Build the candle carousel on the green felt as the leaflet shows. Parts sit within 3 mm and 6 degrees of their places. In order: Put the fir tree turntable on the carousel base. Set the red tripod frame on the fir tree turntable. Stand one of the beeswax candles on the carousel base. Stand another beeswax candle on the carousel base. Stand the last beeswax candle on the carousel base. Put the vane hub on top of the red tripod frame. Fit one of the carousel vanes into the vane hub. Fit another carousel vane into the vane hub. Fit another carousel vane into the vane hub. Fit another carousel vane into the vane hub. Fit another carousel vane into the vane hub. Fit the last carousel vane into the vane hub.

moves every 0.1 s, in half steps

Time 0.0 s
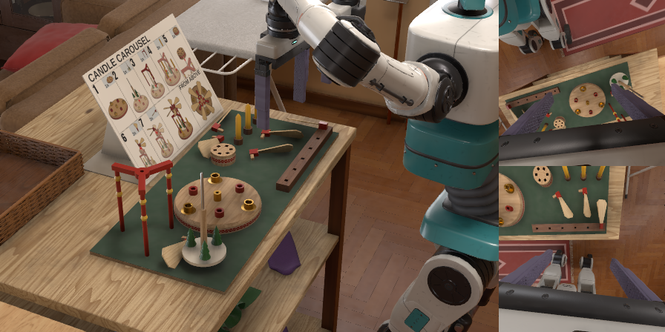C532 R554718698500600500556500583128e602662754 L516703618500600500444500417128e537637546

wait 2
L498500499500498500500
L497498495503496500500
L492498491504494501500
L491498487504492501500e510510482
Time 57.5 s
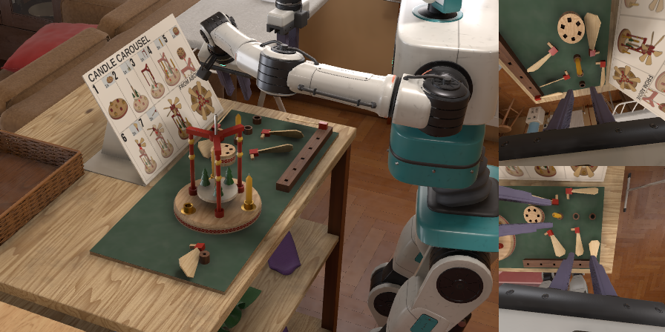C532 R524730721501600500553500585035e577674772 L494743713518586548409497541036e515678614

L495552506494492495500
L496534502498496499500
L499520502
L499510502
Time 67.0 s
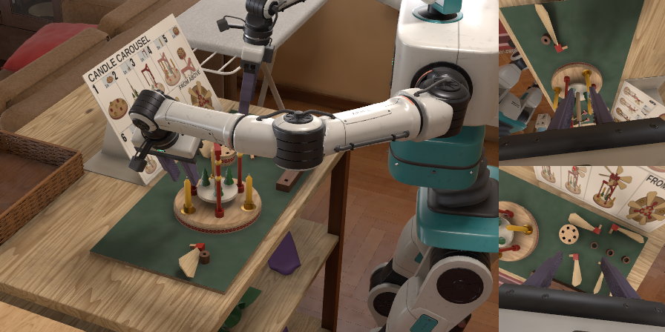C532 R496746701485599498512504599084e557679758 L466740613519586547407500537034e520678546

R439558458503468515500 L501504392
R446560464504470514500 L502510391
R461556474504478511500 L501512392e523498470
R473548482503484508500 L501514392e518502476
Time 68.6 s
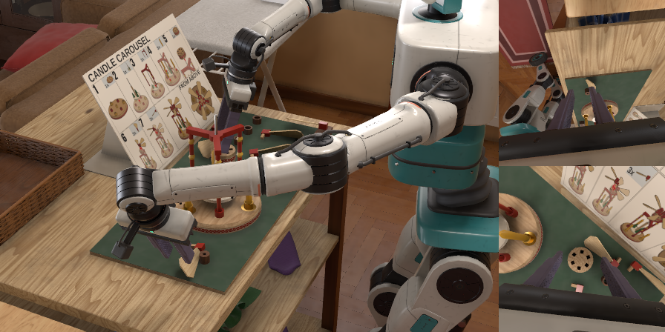C532 R482764692475597496486500599084e550688750 L466746557519586547407500537034e528681535

R501506498
R501512498500498500500
R503522497
R501530498
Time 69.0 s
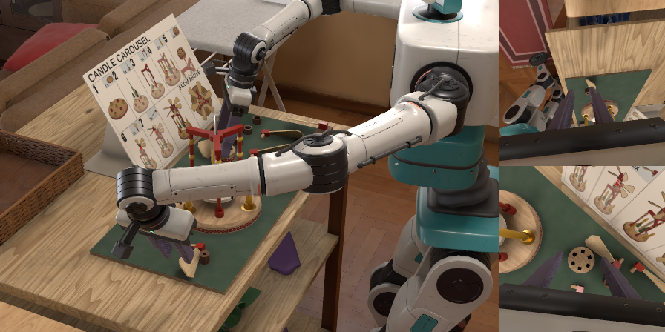C532 R483767692475597496485500599084e550690749 L466746558519586547407500537034e528681535

R501532498
R502528501
R500520500
R500512500500500500470
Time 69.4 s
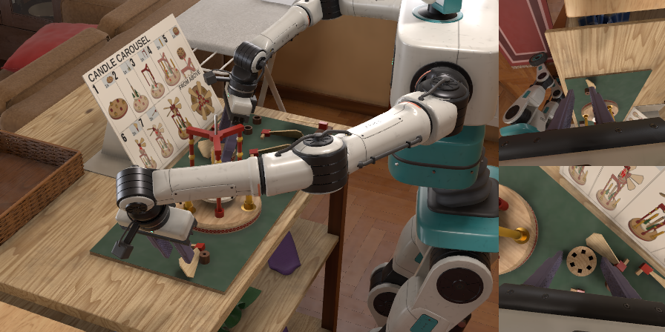C532 R483773692475597496485500599084e550693749 L466746558519586547407500537034e528681535

R500506500
R500504500
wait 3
R500502500500500500492
hold
hold
R500496500
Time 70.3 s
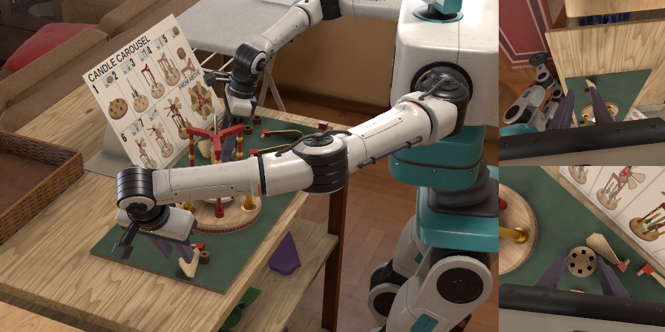C532 R483773692475597496485500599061e550693749 L466746557519586547407500537034e528681535

R500486500
R500462497
R500438494
R499416489
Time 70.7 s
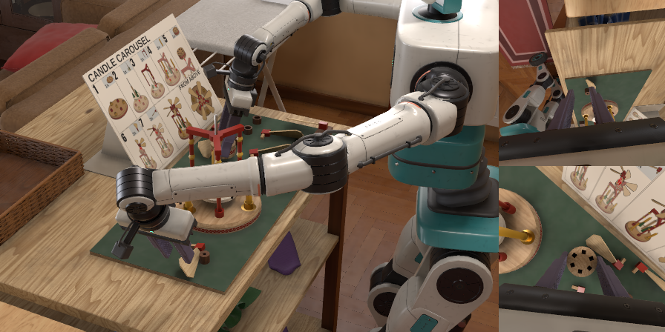C532 R483766691474597496485500599061e550689749 L466746558519586547407500537034e528681535

R499404480
R498400469500500500500
R499402462
R498404453
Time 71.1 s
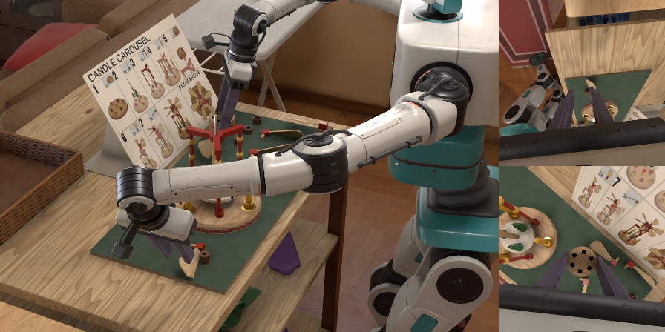C532 R482745685474597496486500599061e547679746 L466746558519586547407500537034e528681535

R499408446
R497412439
R497416434
R497420426
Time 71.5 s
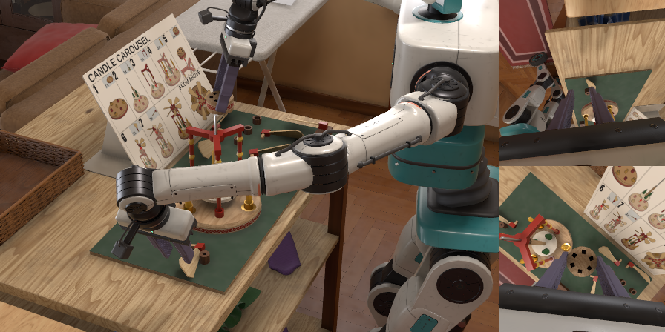C532 R482725672475597496486500599061e542669735 L466746558519586547407500537034e528681535

R499426422499500502500
R497434418
R495442414
R495456414
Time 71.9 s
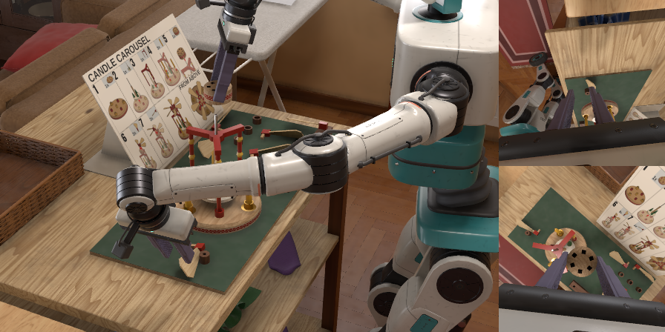C532 R481710654475597496486500599061e539661718 L466746558519586547407500537034e528681535

R497472421
R498490438
R498504456
R497510476
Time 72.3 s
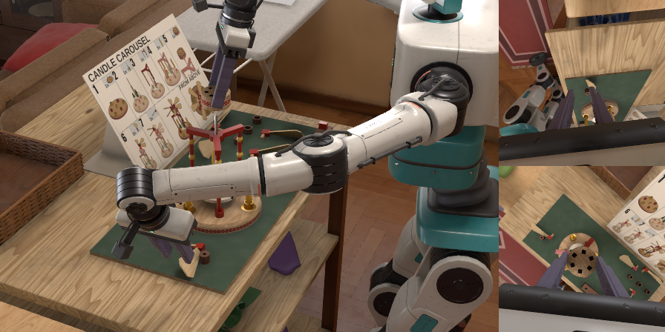C532 R481707640474597496486500599061e538659705 L466746557519586547407500537034e528681535

R498510490
R500506497
hold
hold
hold
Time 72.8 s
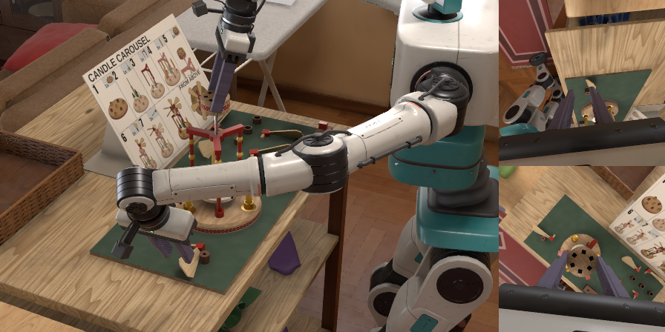C532 R481709639474596496486500599061e538660704 L466746558519586547407500537034e528681535

R499504502
R500508503
R500510503
R499510502
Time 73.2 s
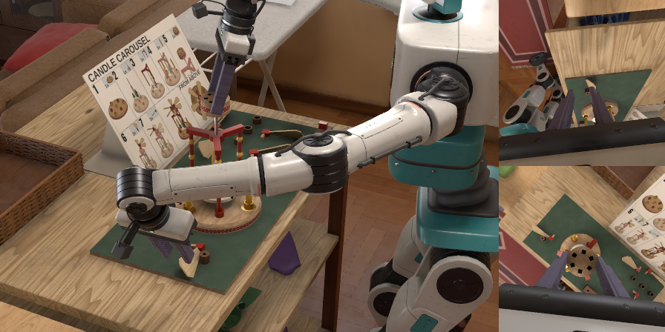C532 R480710639474596496486500599061e537660704 L466746558519586547407500537034e528681535

R500510500
R500510500
R500512500
R500512500
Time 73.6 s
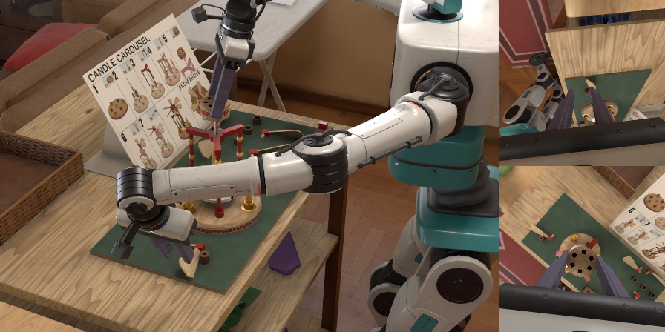C532 R480713640474596496486500599061e537662705 L466746558519586547407500537034e528681535

R500510500
R500510500
R500510500
R500510500
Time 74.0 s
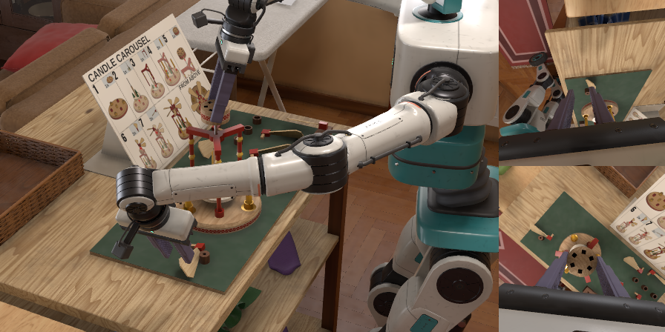C532 R480715639474596496486500599061e537663705 L466746558519586547407500537034e528681535

R500510500
R500510500
R500510500
R500510500
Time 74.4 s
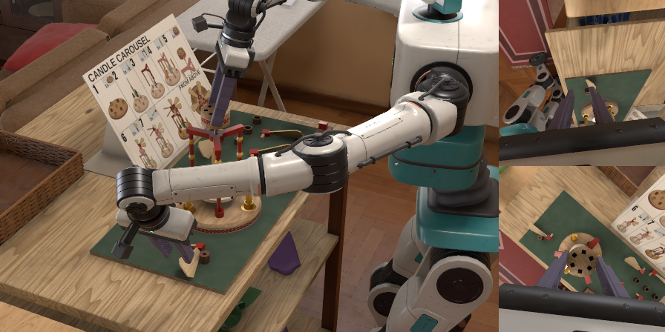C532 R480717639474596496486500599061e536664706 L466746558519586547407500537034e528681535

hold
R500502500
hold
hold
R500502500500500500519
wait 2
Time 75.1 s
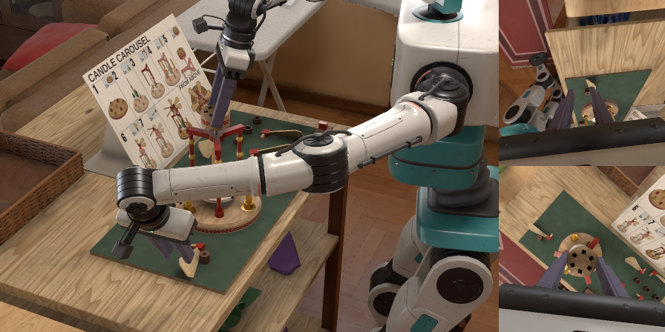C532 R480718639474596496486500599063e536664706 L466746558519586547407500537034e528681535

hold
hold
hold
hold
hold
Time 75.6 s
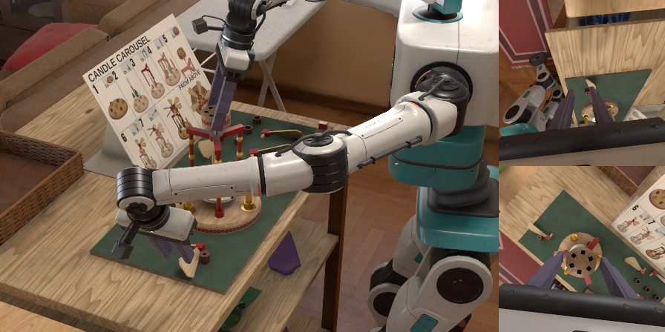C532 R480718639474596496486500599080e536664706 L466746558519586547407500537034e528681535

hold
R500496500 L499502510496500499500
R500488500 L499506523491500498504
R500478500500502500500 L496512541483498496500
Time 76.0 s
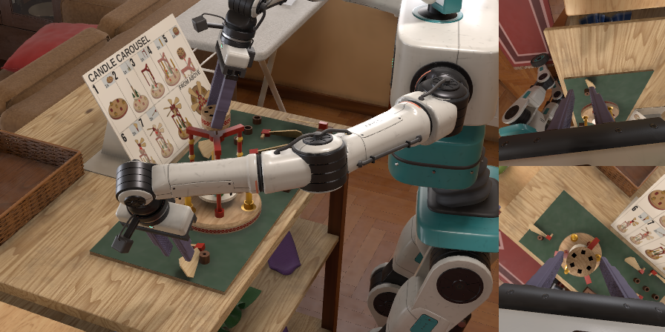C532 R480716639474596496486500599080e537664706 L466747561520588543407503537034e527681536

R500468500497508500500 L494516556474496493500
R500462500492518501500 L493522566470496492500
R501462498485530503500 L494528569467496492500
R501466496479542503500 L496538563468496494500
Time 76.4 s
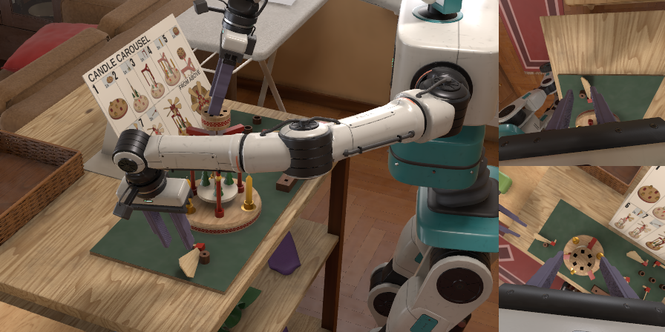C532 R481708639472596493503509600080e537660706 L465752575524595522407516532038e522679543

R501470493476552503500 L498544551470496495500
R501474490475556502500 L504546532476496495500
R501474490470556501464 L506542521483496498500
R502474489469554499500 L505530510490498499500
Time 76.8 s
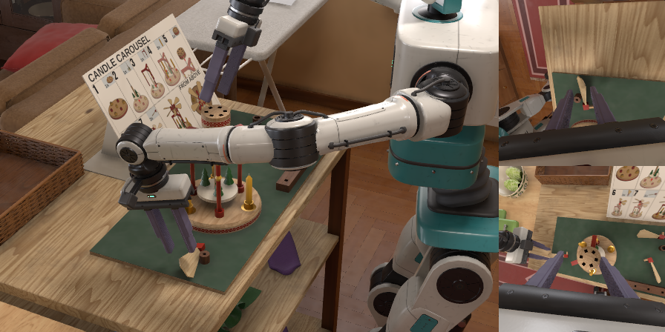C532 R481703637466593486543528586080e538658710 L466761582526596507406524526038e517680552

R503474487469554499500 L505516504
R505476485470554498500 L503508500
R505476485469554497500 L501504498500500500500
R503476484467552495500
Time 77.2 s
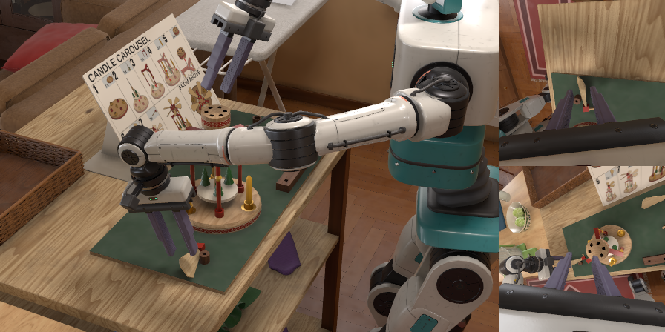C532 R482697634460589480572544553044e539657713 L466763582527596506406524526038e517681552

R502478483466552494500
R503478481466552494500
R501480480464550493500
R501480480464550493500
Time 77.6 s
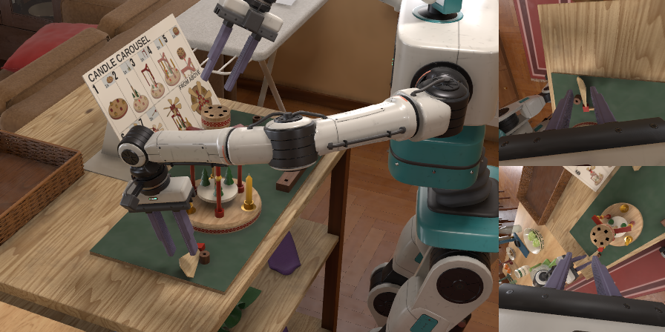C532 R482692630455585473587549509044e539657715 L466763582527596506406524526038e517681553

R501482477463550491500
R500482476461550490500
R497486476461548487500
R495490475461546487500
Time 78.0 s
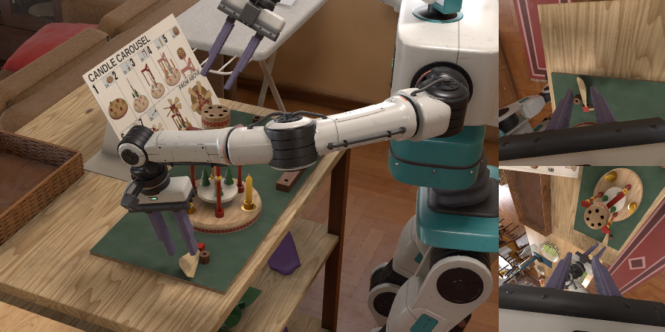C532 R482689625450580467585538464044e539657715 L466763582527596506406524526038e517681553

R494492474461546487500
R492494472459546486500
R489500472459544486500
R487504475458544485500
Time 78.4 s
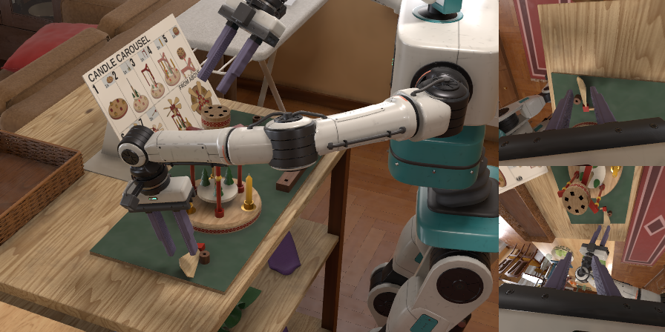C532 R480688619446574461569513429044e538660714 L466763582527596506406524526038e517681553

R486506477458544485500
R484508478456542483500
R483510480456540483500
R482512481459536483500
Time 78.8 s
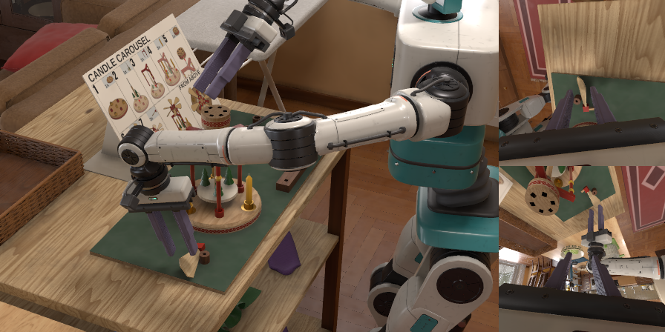C532 R476690614442568455543479412044e537665713 L466763582527596506406524526038e517681552

R483514483465530486500
R486512485477522490500
R491508489487512494500
R494504495493506496500
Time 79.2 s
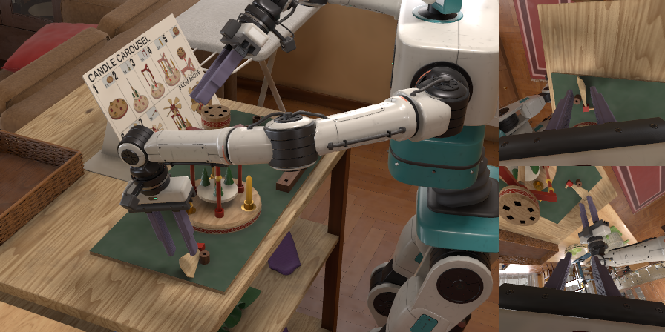C532 R473692611440565453528462412044e536670712 L466763582527596506406524526038e517681552

R497502500497502500500
hold
hold
L502506501
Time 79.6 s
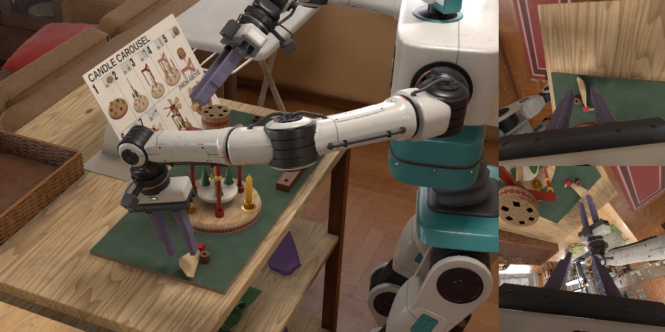C532 R473692611439564453528462412044e536671712 L466763582527596506406524526038e517681552

L505512504500498500500
L507522504
L509528502
L509530502
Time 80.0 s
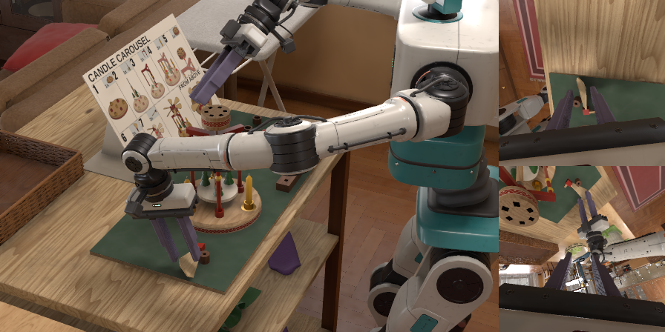C532 R473693611439564453528462412044e536671712 L467768583526596506406524525038e517683552

L507528501
L504520501
L502512501502500501462
L502506501
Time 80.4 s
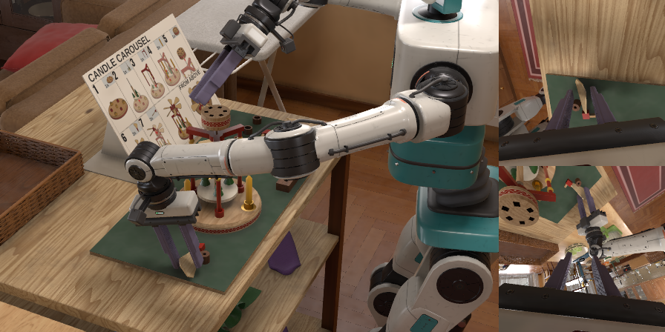C532 R473693611439564453528462412044e536671712 L468772583526596507406524525038e517685552

L503504500
hold
hold
hold
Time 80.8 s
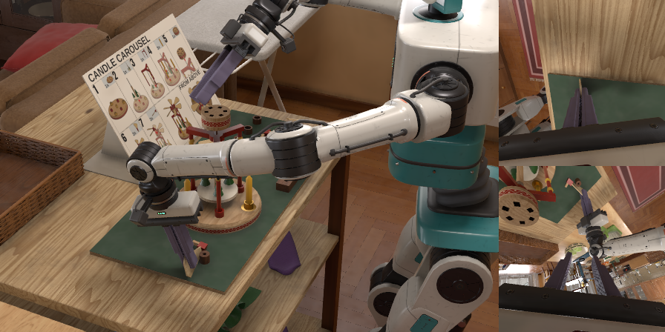C532 R474692611439564453528462412044e536671712 L469772583526596507406524525002e518685551

hold
hold
hold
L497500500
L497494500
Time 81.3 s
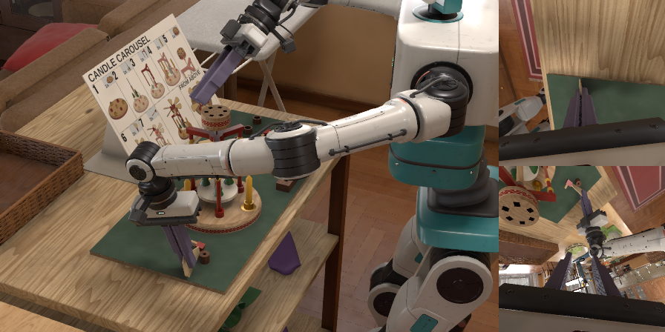C532 R473693611439564453528462412044e536671712 L469772583526596507406524525002e517685551

L497482500
L500468500e502478494
L500456503506496500500
L500448506515492497500
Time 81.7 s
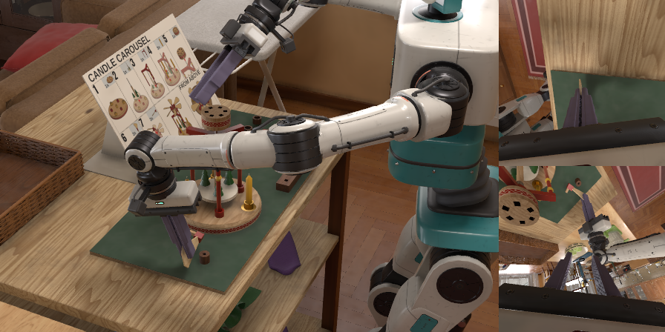C532 R473692612439564453528462412044e536671712 L468764583526596510406523524002e518681550

L498444511531486495500
L498442517541480493500
L496440520548478491500
L495438524550476491500
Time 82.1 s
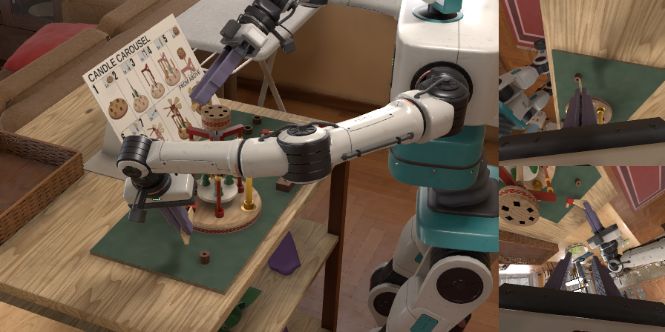C532 R473693611439564453528462412044e536671712 L468751587527586543404522517002e522681543

L495436524553476490500
L495434524554476489500
L496434526554478486500
L498434527554480486500
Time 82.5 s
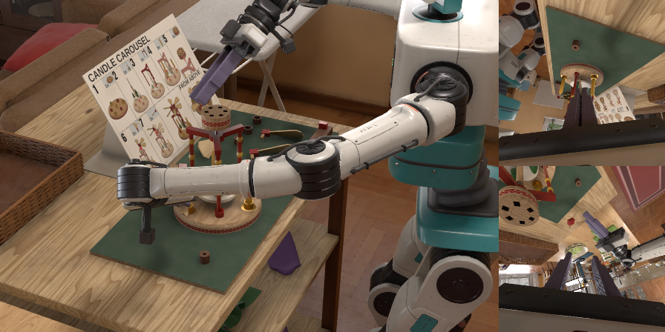C532 R473693611439564453528462412044e536671712 L467737593523559577404526509002e525686539

L501434527554480486500
L503434527554480486500
L511436528553482485500
L519440527550484485500
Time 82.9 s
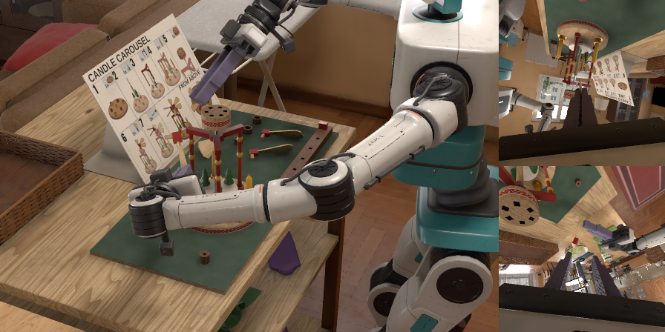C532 R473693611439564453528462412044e536671712 L468723599515522596406533507002e531692533

L524452524545486488500
L526464519535490490500
L521476513522494493500
L513488509511498496500
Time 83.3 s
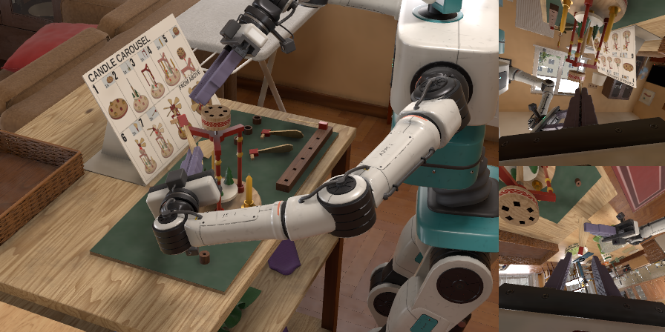C532 R473693611439564453528462412044e536671712 L473715602509500600408537508002e539696526

hold
L502500501
hold
hold
R497504497497502500500
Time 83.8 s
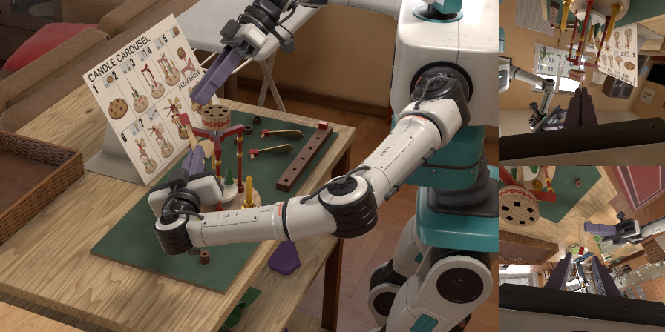C532 R473693611439564453528462412044e536671712 L474715603509499600408537509002e539696526

R493510496496504499500
R487518491497504500500
R482522487496504502500
R481522486
